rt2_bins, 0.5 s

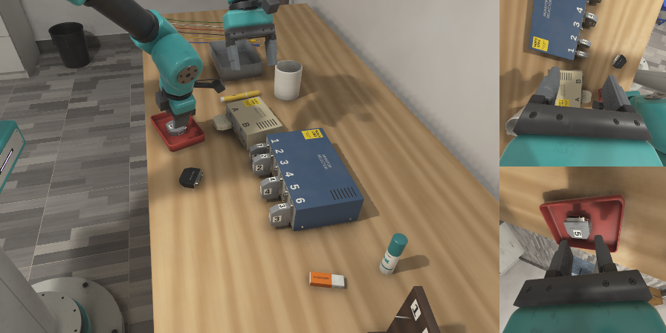R 556 197 74, -14 34 -93, 39 -85 -37, 38. L 740 130 242, 10 -49 -87, -98 -19 0, 70. Camera 645 -585 611, 9 73 -68, 99 -12 1

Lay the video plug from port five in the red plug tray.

0 132 118 191 103 118 128 151 128 128 128 128 128 128 65
